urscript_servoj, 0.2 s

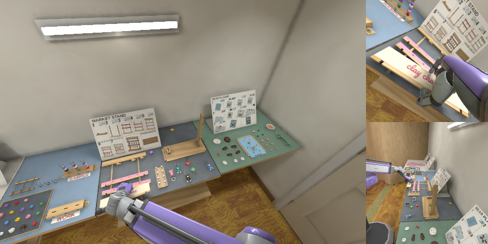R joints -66 74 27 -35 -52 63, 361 498 43, 0 -1 -100, 94 34 0, 22, tips 17 19 107, 16 79 105, 7 32 70, -8 29 64, -17 30 57. Torso joints 689. Base. Camera 63 175 877, 74 2 -67, 2 -100 0
servoj([-1.1566, 1.2869, 0.027, -0.6100, -0.9041, 1.0968])
rq_move(195)
set_thumb([0.017, 0.019, 0.107])
set_index([0.016, 0.079, 0.105])
set_middle([0.007, 0.032, 0.070])
set_ring([-0.008, 0.029, 0.064])
set_little([-0.017, 0.030, 0.057])
set_torso([0.689])
set_base([0.000, 0.000, 0.0000])

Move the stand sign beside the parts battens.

servoj([-1.1699, 1.2766, 0.027, -0.6178, -0.9010, 1.1334])
rq_move(236)
set_thumb([0.017, 0.032, 0.102])
set_index([0.018, 0.064, 0.100])
set_middle([0.007, 0.032, 0.071])
set_ring([-0.008, 0.029, 0.063])
set_little([-0.016, 0.031, 0.058])
set_base([0.000, 0.000, 0.0001])
